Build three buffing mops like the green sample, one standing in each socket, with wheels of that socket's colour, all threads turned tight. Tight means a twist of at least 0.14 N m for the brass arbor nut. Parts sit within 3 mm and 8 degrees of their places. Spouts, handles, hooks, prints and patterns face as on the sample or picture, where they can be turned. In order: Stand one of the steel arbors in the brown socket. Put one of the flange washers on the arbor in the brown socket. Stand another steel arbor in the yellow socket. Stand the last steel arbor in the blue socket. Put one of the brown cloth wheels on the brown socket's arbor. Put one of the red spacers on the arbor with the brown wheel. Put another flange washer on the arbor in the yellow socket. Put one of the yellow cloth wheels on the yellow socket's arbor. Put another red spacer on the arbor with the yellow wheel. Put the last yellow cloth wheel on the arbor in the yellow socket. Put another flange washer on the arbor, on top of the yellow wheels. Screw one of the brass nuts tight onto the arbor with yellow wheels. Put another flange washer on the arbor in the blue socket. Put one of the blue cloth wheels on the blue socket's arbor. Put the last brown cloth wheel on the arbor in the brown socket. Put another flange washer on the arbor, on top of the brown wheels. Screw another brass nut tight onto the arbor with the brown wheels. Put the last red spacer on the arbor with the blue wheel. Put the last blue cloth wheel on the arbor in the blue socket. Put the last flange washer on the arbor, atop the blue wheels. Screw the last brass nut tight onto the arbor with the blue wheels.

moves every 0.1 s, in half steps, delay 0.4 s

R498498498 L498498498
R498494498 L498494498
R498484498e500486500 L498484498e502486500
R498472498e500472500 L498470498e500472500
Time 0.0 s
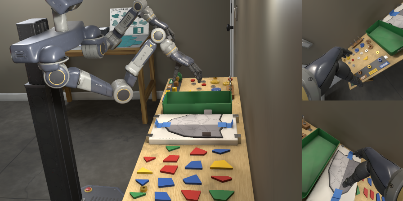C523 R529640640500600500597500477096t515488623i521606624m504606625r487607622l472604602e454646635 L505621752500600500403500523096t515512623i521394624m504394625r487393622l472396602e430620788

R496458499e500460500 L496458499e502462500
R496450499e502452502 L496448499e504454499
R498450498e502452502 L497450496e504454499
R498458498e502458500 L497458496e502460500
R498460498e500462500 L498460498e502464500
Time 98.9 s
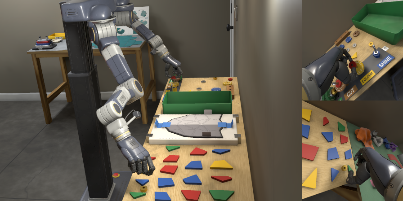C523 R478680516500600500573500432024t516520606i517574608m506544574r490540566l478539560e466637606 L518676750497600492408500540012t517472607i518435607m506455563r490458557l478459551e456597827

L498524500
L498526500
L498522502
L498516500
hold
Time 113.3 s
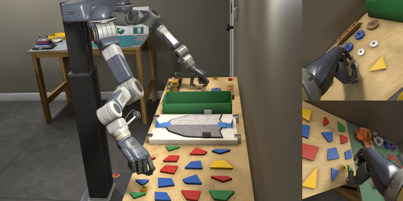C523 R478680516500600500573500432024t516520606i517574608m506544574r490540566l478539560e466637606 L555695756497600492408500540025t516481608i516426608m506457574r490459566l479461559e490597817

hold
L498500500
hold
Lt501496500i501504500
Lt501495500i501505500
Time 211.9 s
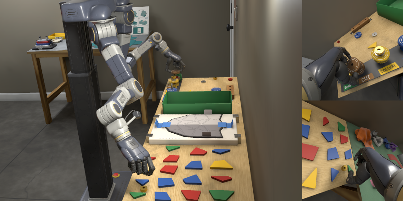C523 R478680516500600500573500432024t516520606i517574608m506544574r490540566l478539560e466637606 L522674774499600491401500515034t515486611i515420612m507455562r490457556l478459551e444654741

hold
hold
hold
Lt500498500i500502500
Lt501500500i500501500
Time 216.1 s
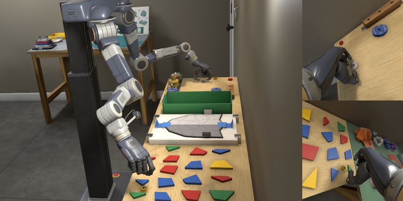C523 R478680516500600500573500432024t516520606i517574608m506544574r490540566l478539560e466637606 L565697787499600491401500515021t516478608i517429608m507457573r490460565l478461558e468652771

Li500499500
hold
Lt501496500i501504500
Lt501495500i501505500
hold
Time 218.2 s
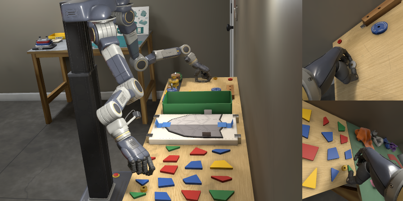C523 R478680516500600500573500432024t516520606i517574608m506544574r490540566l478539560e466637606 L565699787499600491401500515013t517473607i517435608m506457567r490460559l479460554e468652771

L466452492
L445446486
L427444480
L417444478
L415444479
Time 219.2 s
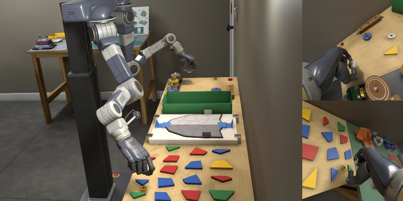C523 R477680516500600500573500432024t516520606i517574608m506544574r490540566l478539560e466637606 L541677780500600492401501514014t517473607i518434608m506455563r490458557l478459551e456656758

L468518493
L484516499
L494506501
hold
hold
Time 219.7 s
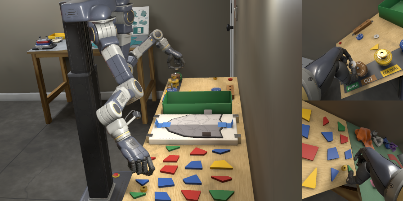C523 R477680516500600500573500432024t516520606i517574608m506544574r490540566l478539560e466637606 L523671775499600492401501514014t517473607i518434608m506455563r490458557l478459551e446655744

L500504500
L500510500
L500512502
L498510502
L498510502
L498512502
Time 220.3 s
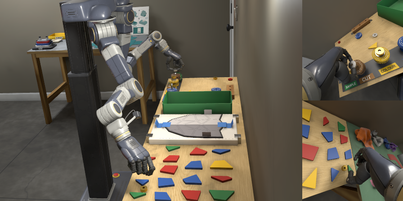C523 R478680516500600500573500432024t516520606i517574608m506544574r490540566l478539560e466637606 L522673774499600491401500515014t517473607i518434608m506455563r490458557l478459551e444654741

hold
hold
hold
L498504502
L498510502
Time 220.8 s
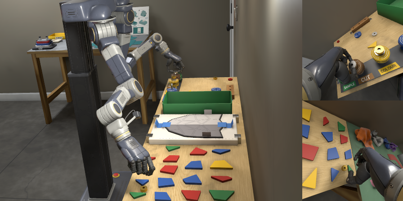C523 R478680516500600500573500432024t516520606i517574608m506544574r490540566l478539560e466637606 L522676774499600491401500515014t517473607i518434608m506455563r490458557l478459551e444654740

L498512502
L498508502
L498504502
hold
hold
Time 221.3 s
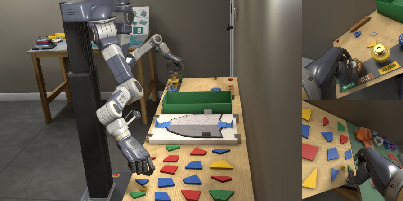C523 R478680516500600500573500432024t516520606i517574608m506544574r490540566l478539560e466637606 L522677774499600491401500515014t517473607i518434608m506455563r490458557l478459551e443654740

Lt500498499i501504498
Lt500499500i500501500
Lt500501500i500499500
Lt500503500i500498500
Lt500504500i500497500
Lt499505500i499496500
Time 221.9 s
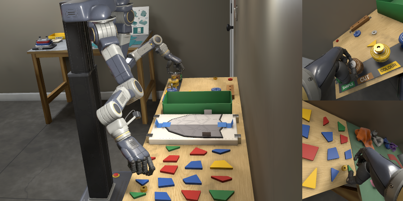C523 R478680516500600500573500432024t516520606i517574608m506544574r490540566l478539560e466637606 L522678774499600491401500515014t517473607i518434608m506455563r490458557l478459551e443654739

Lt499505500i499494500m500501505r500502503l500501502
Lm500500506r500501506l500502505
Lm500500506r500501506l500501504
Lm500500506r500501503
L498498502m500501505r500500502l501500502
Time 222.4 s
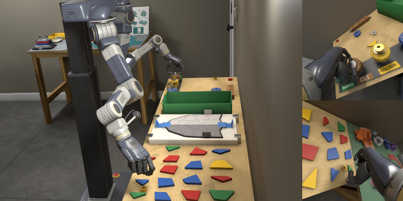C523 R478680516500600500573500432024t516520606i517574608m506544574r490540566l478539560e466637606 L522678774499600491401500515021t517478607i517430608m506455563r490458557l478459551e443654739

L500482502r500500502
L505466503r500500502l500500502
L529466513500498500500m500500501r500500502l500500502
L559476522502496500500
L580500528504496499500
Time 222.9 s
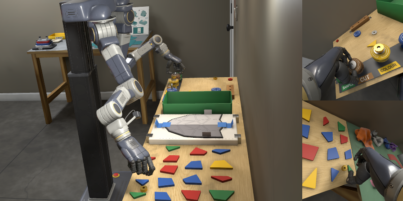C523 R478680516500600500573500432024t516520606i517574608m506544574r490540566l478539560e466637606 L522678774499600491401500515025t516481607i517426608m506457573r490460564l479461557e443654740

L590520535l500500501
L594526536504496499500
L593528534e551490568
L593528534504496497500
L594528536504496497500
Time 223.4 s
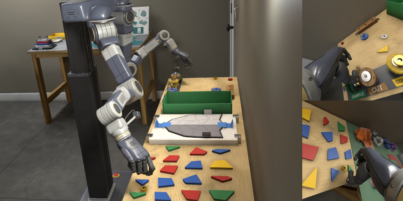C523 R478680516500600500573500432024t516520606i517574608m506544574r490540566l478539560e466637606 L537673779499600493401500512025t516481607i517426608m506457574r490460566l479461559e451656753

L595528532504496497500
L593530534504496497500
L589532533504496497500
L580532528504496497500
L555536521504498497500
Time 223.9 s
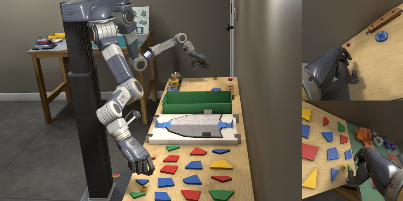C523 R478680516500600500573500432024t516520606i517574608m506544574r490540566l478539560e466637606 L563681789499600496400499509025t516481607i517426608m506457574r490460566l478461559e467653771

L529538513504498497500
L511526506
hold
hold
hold
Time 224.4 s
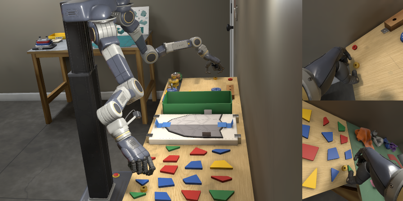C523 R478680516500600500573500432024t516520606i517574608m506544574r490540566l478539560e466637606 L584690796499600499400499506025t516481607i517426608m506457574r490460566l478461559e484644780

L498512500t500496500i500503500
L500522498t500498499i500503499
L498524498t500492498i501509497m500500497r500500498l501500498
L498522500t500500499i500502499m499500500r499500500l501500500
L498516500t501494499i501506498m500500499r500500499l500500499
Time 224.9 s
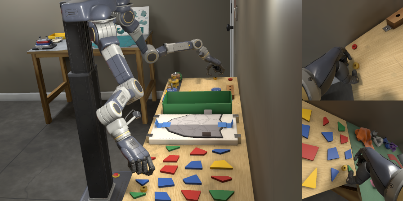C523 R478680516500600500573500432024t516520606i517574608m506544574r490540566l478539560e466637606 L585692797500600500400500505024t516481607i517426608m506457574r490460566l478461559e485644780

L498508500t500501501i499497501m500500502r500500501l500500501
L498504500t500501501
hold
hold
hold
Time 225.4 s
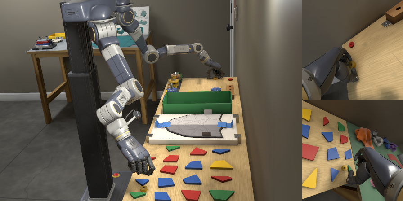C523 R478680516500600500573500432024t516520606i517574608m506544574r490540566l478539560e466637606 L585698796500600500400500505015t517474605i518433606m506457573r490460565l479461559e485644779

Lt501495500i501504501
hold
Li501505500
Li500505500
Lt500499500i500505500
Lt500502499i500501499m500500499
Lt500499499i501502498m500500497r500500498l500500498
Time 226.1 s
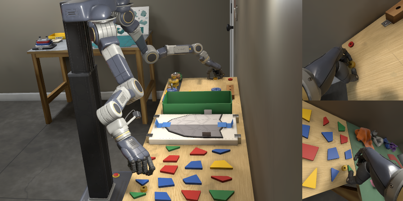C523 R478680516500600500573500432024t516520606i517574608m506544574r490540566l478539560e466637606 L585699796500600500400500505014t517473606i518433608m506457575r490460566l479461559e485644779

Lr500500497
Lt500496499i500504499m500500497l501500497
Lm500500497r500500497
Lt500497499m500500497r500500497l501499498
Li501504499m500500497l500500498
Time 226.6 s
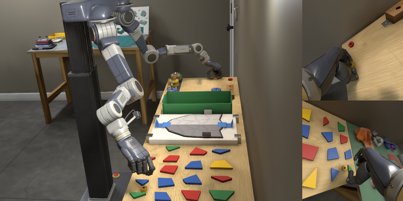C523 R478680516500600500573500432024t516520606i517574608m506544574r490540566l478539560e466637606 L585699796500600500400500505012t517473606i518436607m506457573r490460566l479461559e485644779

Lm500500497r500500497l500500498
Lm500500497r500499498l500500498
hold
L496494501
L494484501m500499499r499499499l500499499
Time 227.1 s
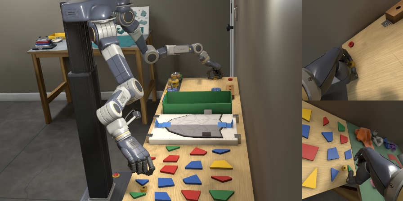C523 R478680516500600500573500432024t516520606i517574608m506544574r490540566l478539560e466637606 L585699796500600500400500505010t518471606i518436608m506457569r490460561l479460555e485644779

L487470498
L474460492
L455458486
L433462479
L418464474
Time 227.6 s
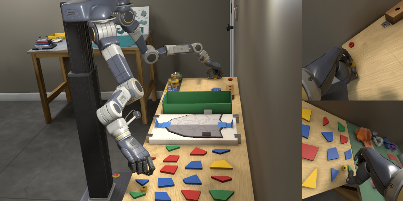C523 R478680516500600500573500432024t516520606i517574608m506544574r490540566l478539560e466637606 L585697796500600500400500506010t518471606i518436608m506456566r490459559l479460553e484644779

L412464471
L409464470
L409464470
L410464472
L410464472
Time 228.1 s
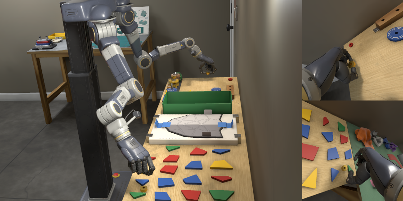C523 R478680516500600500573500432024t516520606i517574608m506544574r490540566l478539560e466637606 L571687791501600500400501505010t518471606i518436608m506456565r490459558l478459553e472651773

L410466472
L410466472
L416470472
L425476477
L442492482
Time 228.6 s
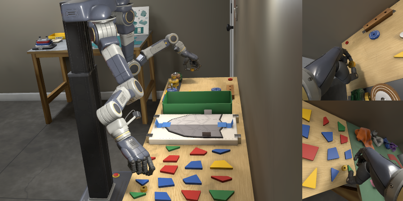C523 R478680516500600500573500432024t516520606i517574608m506544574r490540566l478539560e466637607 L546676783501600500400501505010t518471606i518436608m506456565r490459558l478459553e455656758

L461512489e478490455
L479518496
L492510499
L496504503
hold
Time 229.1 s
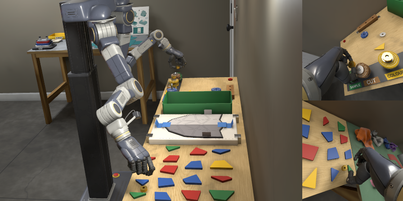C523 R478680516500600500573500432024t516520606i517574608m506544574r490540566l478539560e466637606 L525670775501600500400501505010t518471606i518436608m506456565r490459558l478459553e443654742

L498500502
L498502502
L498506502
L498508502
L498510502
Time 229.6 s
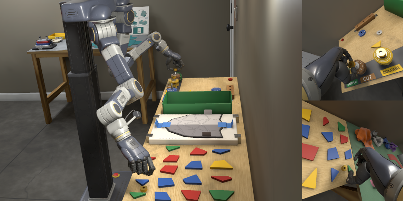C523 R478680516500600500573500432024t516520606i517574608m506544574r490540566l478539560e466637607 L522672775500600500400500505010t518471606i518436608m506456565r490459558l478459553e441653737

L498510502
L498508502i501505497r500499499
hold
L498502502
hold
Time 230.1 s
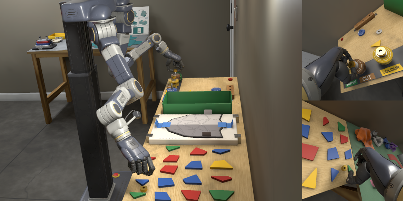C523 R478680516500600500573500432024t516520606i517574608m506544574r490540566l478539560e466637606 L522674775500600500400500506010t518471606i518436608m506456565r490459558l478459553e441653736

hold
L500502502500546500500t499497499i500506498
L500502502500592500500m500500499l500499499
L502502502498608500500i501506498r500499499
L500500502498606500500m500499498
L500500502500580500500r500499499l500500499
